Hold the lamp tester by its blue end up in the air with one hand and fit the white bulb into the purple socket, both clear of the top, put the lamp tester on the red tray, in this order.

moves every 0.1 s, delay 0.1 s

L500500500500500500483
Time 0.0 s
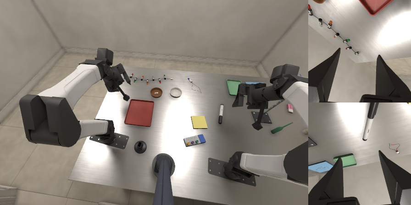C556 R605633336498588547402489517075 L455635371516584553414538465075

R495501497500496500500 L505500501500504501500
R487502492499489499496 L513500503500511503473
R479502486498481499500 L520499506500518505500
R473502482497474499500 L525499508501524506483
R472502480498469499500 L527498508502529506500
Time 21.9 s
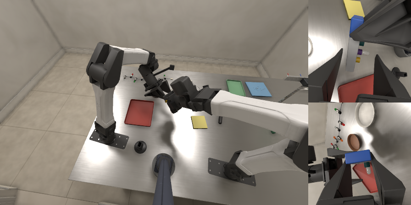C556 R527629354474575561543566438041 L515628354555562444460461417066

R468497494494513519500 L469482516527500501500
R467497495492514521500 L469489514529499502500
R467498494491514522500 L469498512528498504500
R468498494490514522500 L468504512528498506500
R469499493490514522500 L469507512527497507500
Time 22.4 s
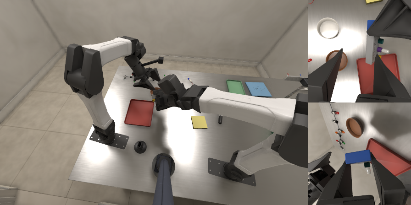C556 R513629350464573558507564424041 L501622363554581477462499408066

R470500494490514521500 L471508513527495508500
R471502495489513521500 L471508512526495509500
R471503496488513521500 L471508512524494509500
R471505496487513521500 L472508512521494509500
R471508496487513520500 L474508511519494509500
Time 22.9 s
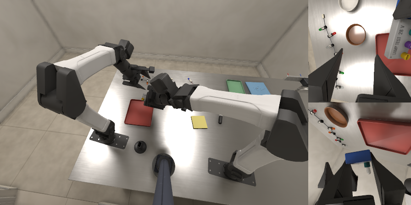C556 R500632346453571553468543415041 L486625370542588520466536413066

R473511496487512519500 L475508510517494508500
R476513496488511517500 L476508508514494507500
R478515495489509515500 L478507507511495506500
R482518496490508513500 L480506506508496505500
R484520497492506510500 L485505504506498503500
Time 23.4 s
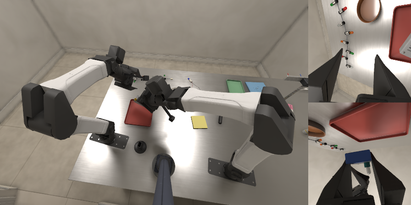C556 R489638343444568548444513418041 L475629374529584546468553422066

R485520497495504507500 L492503502503499502500
R488516500497502505500
R491511499499501503500
R493505499
R494501500
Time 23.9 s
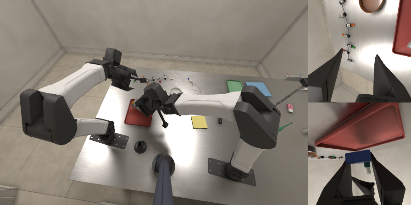C556 R483648342440566545437497422041 L471630376524582552468557424066

hold
hold
hold
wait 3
R496503500
R495509499499500502500
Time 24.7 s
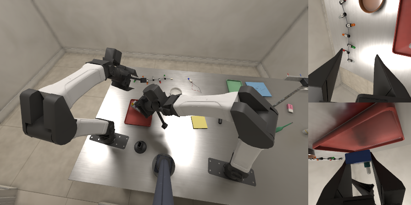C556 R482649341440566545437497422041 L471630376524582552468557424066

R495513498
R495513498
R497511500500500501500
R497509501
R496506501
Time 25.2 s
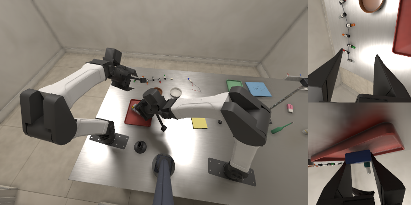C556 R482656340440567544437495422041 L471630376524582552468557424066

R496505501
hold
hold
R498500500
hold
R498500500500500501525
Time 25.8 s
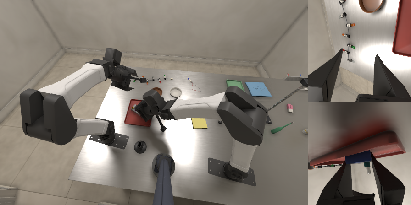C556 R481658341440567544437495422041 L471630376524582552468557424066

hold
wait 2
R498499500
R499492499
R501484496
R505473495
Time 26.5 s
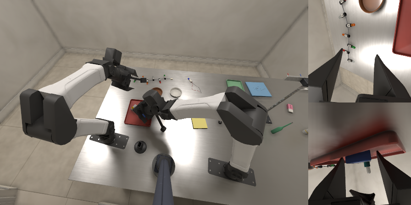C556 R481657340440567544437495422066 L471630376524582552468557424066

R507465493
R509463491
R511466490
R511471490
R510476490
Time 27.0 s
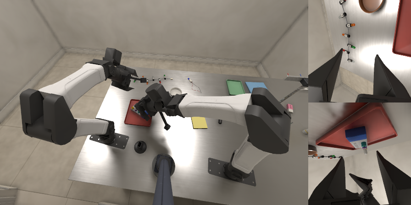C556 R486643337440566544437495422066 L471630376524582552468557424066

R508480491
R506483493
R503489496
R500494497
hold
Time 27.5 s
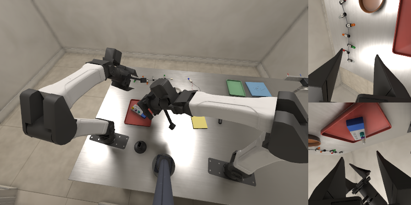C556 R490635334440567544437495422066 L471630376524582552468557424066

hold
hold
hold
hold
hold
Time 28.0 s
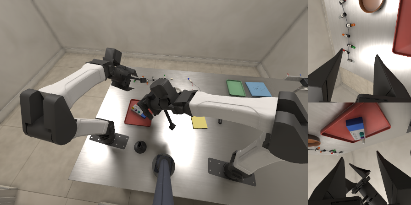C556 R490635334440567544437495422066 L471630376524582552468557424066

hold
hold
hold
hold
hold
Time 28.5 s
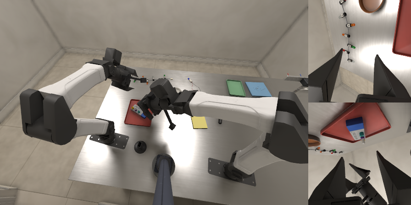C556 R490635334440567544437495422066 L471630376524582552468557424066

done
